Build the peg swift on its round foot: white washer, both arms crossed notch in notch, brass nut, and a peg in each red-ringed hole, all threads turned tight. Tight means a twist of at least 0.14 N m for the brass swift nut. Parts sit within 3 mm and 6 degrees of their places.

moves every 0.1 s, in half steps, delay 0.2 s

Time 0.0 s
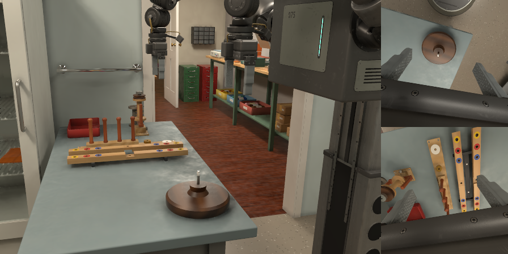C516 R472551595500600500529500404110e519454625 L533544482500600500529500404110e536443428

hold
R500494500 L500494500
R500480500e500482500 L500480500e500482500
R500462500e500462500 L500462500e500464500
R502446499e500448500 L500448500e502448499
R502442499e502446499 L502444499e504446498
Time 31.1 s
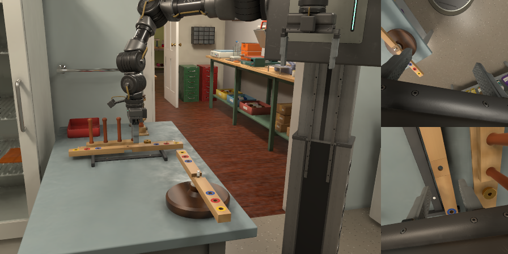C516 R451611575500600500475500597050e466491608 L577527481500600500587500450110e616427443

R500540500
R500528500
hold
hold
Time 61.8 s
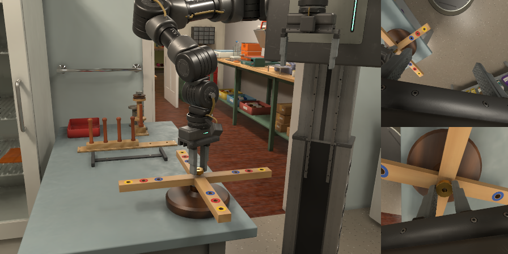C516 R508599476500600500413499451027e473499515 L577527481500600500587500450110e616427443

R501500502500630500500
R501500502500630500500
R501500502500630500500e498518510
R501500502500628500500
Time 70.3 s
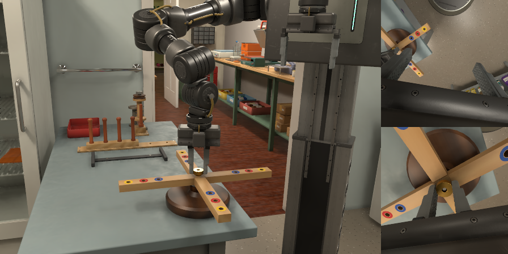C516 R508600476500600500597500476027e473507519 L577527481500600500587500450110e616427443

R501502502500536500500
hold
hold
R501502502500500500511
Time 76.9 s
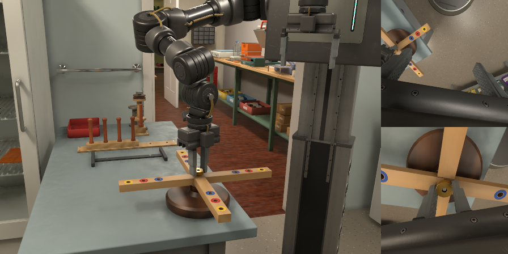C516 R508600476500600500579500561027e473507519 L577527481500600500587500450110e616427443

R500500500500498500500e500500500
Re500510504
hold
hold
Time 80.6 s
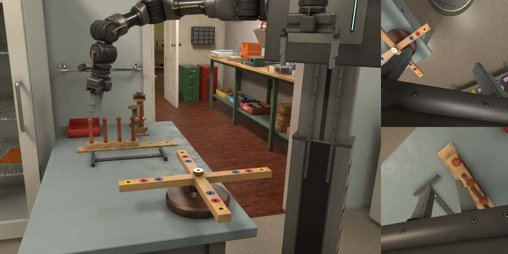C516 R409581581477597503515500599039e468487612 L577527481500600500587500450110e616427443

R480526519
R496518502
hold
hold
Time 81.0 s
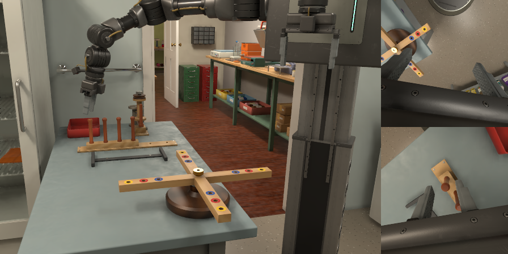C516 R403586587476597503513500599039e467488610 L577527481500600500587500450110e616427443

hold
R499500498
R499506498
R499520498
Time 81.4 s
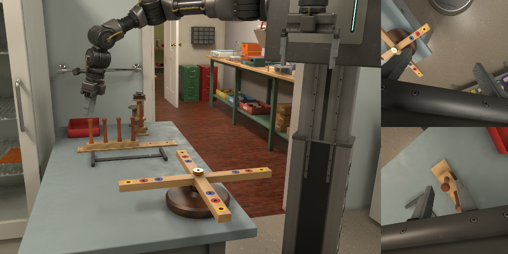C516 R404586587476597503513500599039e467488610 L577527481500600500587500450110e616427443

R502536499
R502552499
R502556499
R500546500
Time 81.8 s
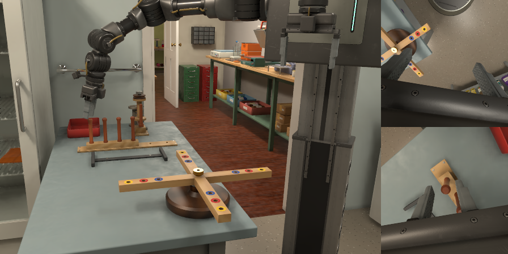C516 R404592586476597503513500599039e466489607 L577527481500600500587500450110e616427443

R501530497
R500514500
hold
hold
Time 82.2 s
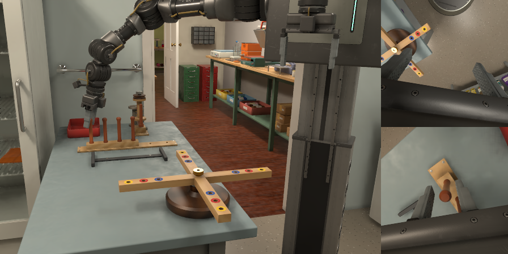C516 R403599586476597503513500599039e464491603 L577527481500600500587500450110e616427443

hold
R500498500500500500461
hold
hold
hold
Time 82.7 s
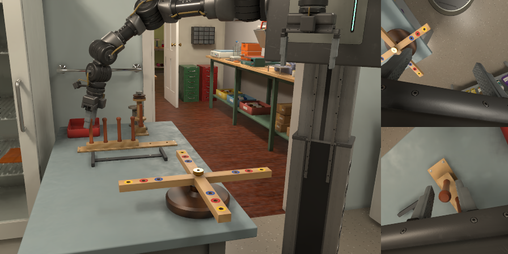C516 R404599587476597503513500599039e464491603 L577527481500600500587500450110e616427443

hold
hold
hold
R500488500
R501470497
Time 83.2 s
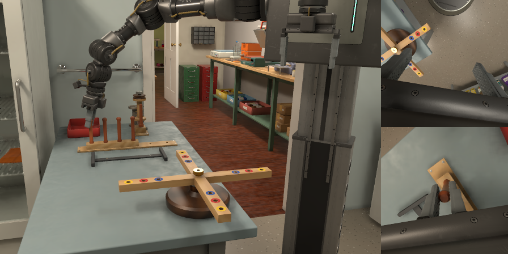C516 R404599586476597503513500599018e464491603 L577527481500600500587500450110e616427443

R515448481
R535436458
R557442427500486500500
R572460403500468500500
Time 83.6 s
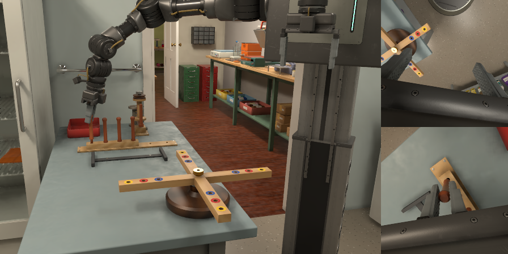C516 R406591583476597503513500599018e466488608 L577527481500600500587500450110e616427443

R582478392500460500500
R586484386499462498500
R587486387499466498500
R585486388499468498500
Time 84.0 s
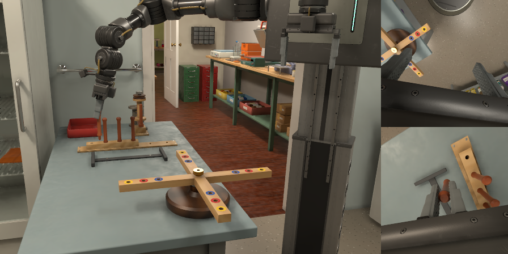C516 R421585564475597498491500600018e467487610 L577527481500600500587500450110e616427443

R586488390500468500500e476498447
R587486387500470500500e473496433
R587486387500470500500e472494422
R587486387501468497500
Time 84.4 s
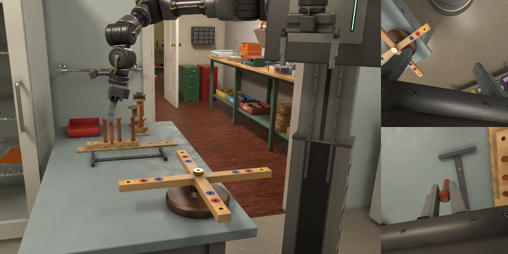C516 R437582543476597493471500596018e463487601 L577527481500600500587500450110e616427443

R585486388501468497500
R585486388500468500500
R586488390500470500500
R588486389500470500500
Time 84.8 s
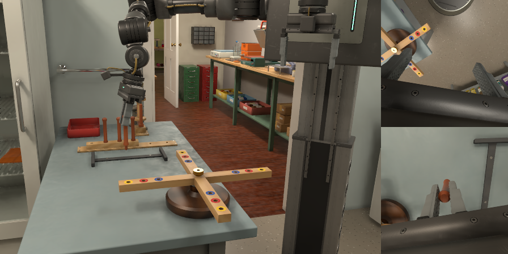C516 R453579521478597489452500588018e458486583 L577527481500600500587500450110e616427443

R587486387499470498500e496492377
R588486389500468500500
R589484386499468498500
R588486389500468500500
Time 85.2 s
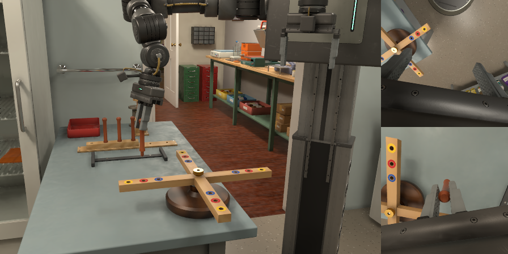C516 R469577500481597484435500576018e457485560 L577527481500600500587500450110e616427443

R586486390500470500500
R588486389500468500500e534490376
R588486389499468498500e543486380
R588484389499468498500e550488386 Le500500500
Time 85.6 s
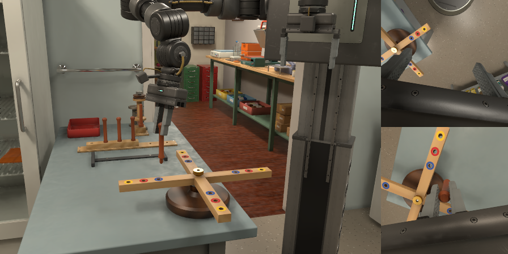C516 R486574479485597481421500561018e462485536 L577527481500600500587500450110e616427443

R588484389500470500500
R588484389498470501500
R586492394498466501500
R582496396497462499500
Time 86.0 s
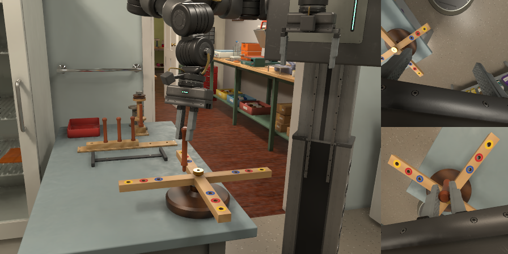C516 R502572457489597479410500544018e472483515 L577527481500600500587500450110e616427443

R567508415500470500500
R550524435
R529532463
R513532485
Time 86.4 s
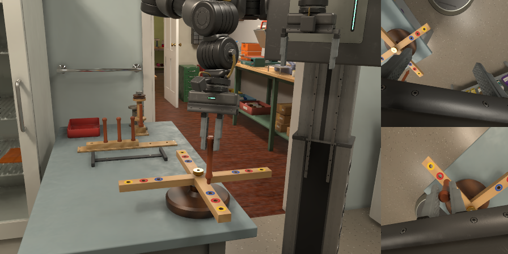C516 R516573440494597477403500526018e484485500 L577527481500600500587500450110e616427443

R501520497
hold
hold
hold
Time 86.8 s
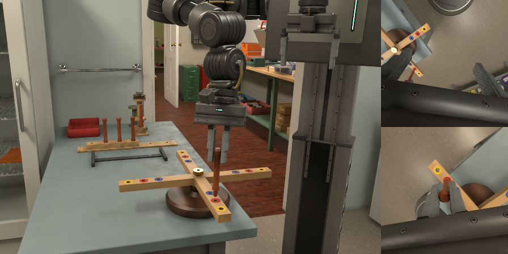C516 R517577438494597477403500526018e486488498 L577527481500600500587500450110e616427443

hold
R500502500
R499506503499500498500
R499510503
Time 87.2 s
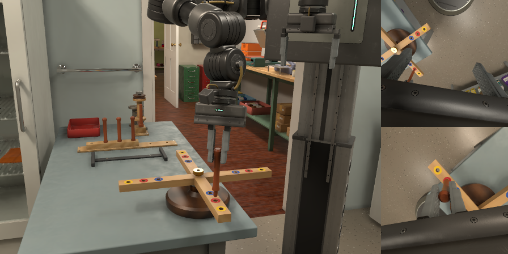C516 R517577438493597477403500526018e486488498 L577527481500600500587500450110e616427443

R499512503
R500510500
R500512500
R502512499
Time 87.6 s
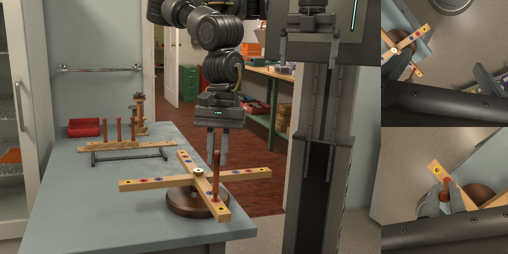C516 R517579439494597476403501526018e486490499 L577527481500600500587500450110e616427443

R501512502
R501512502
R500512500
R500514500
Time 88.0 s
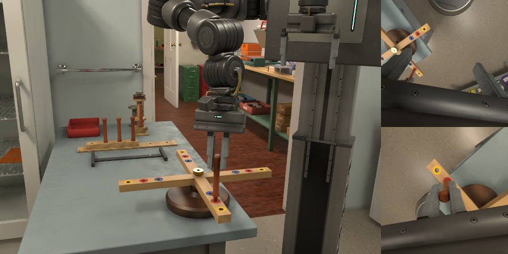C516 R517581439494597476403501526018e486491499 L577527481500600500587500450110e616427443

R500512500
R500512500
R500514500
R500514500
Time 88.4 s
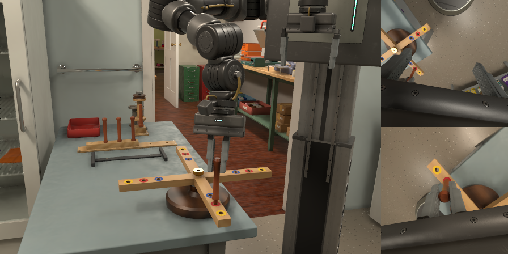C516 R518584439494597476403501526018e486493499 L577527481500600500587500450110e616427443

R500514500
R500516500
R500516500
R500514500
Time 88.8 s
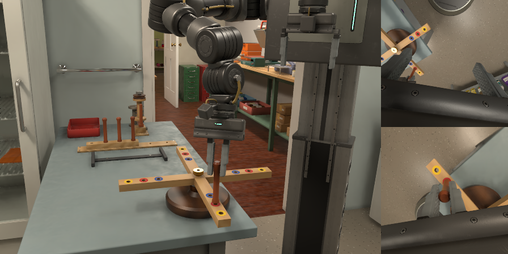C516 R517586439494597476403501526018e487494499 L577527481500600500587500450110e616427443

hold
hold
R500496500e496490502
R500486500e495482503
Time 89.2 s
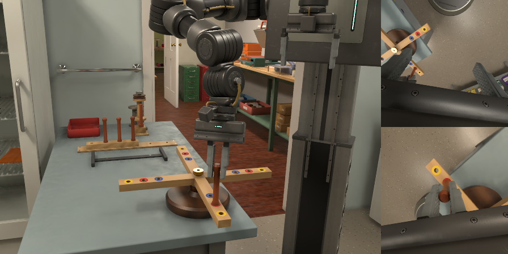C516 R518587439494597476403500526018e487495498 L577527481500600500587500450110e616427443

R498484501
R500490500500500500518
hold
hold
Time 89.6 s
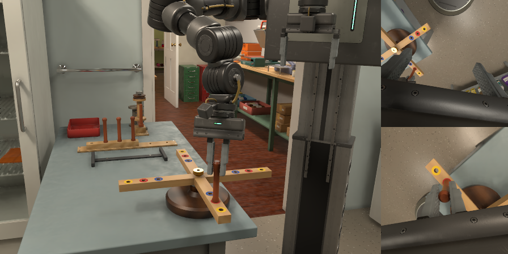C516 R517585439494597476403501526018e487492498 L577527481500600500587500450110e616427443

hold
R499498498
R500484500
R498464501
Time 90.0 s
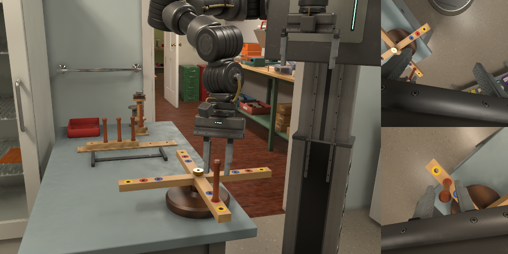C516 R517584439494597476403501526036e487492498 L577527481500600500587500450110e616427443

R494432510
R484410526500502500503
R462416557502510499500
R440442590505518497500
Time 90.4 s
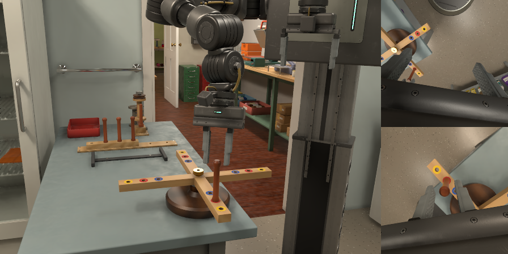C516 R516574440494597476403501526039e484485501 L577527481500600500587500450110e616427443

R424478612507524496500
R420500618505526497500e434484596
R419512619506526499500e441478597
R422512617506524499500e447480600
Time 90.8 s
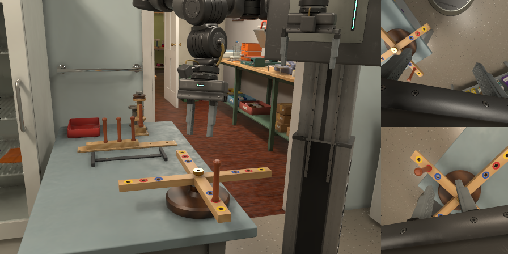C516 R504567459493598480408501539039e471480516 L577527481500600500587500450110e616427443

R422512617507524496500e447494614
R423514619507524496500e453506620
R422514617505522497500e460508625
R422514617505522497500e469506625
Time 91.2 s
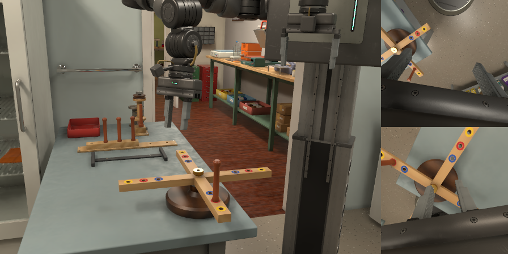C516 R491569479491598484414501552039e464478531 L577527481500600500587500450110e616427443

R422512617505524497500e477510632
R422512617505524497500e487512630
R425514618505524497500e495514632
R424510616505524497500
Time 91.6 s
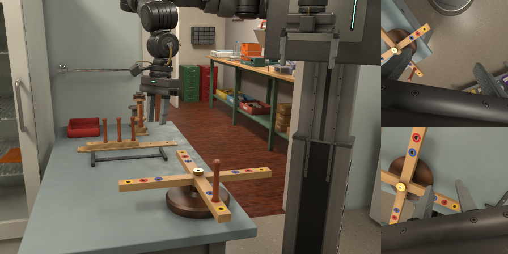C516 R474572504491599489425501566039e457480562 L577528481500600500587500450110e616427443

R424512616504524496500
R422514617504524496500
R422514617504524496500
R424512616503522496500
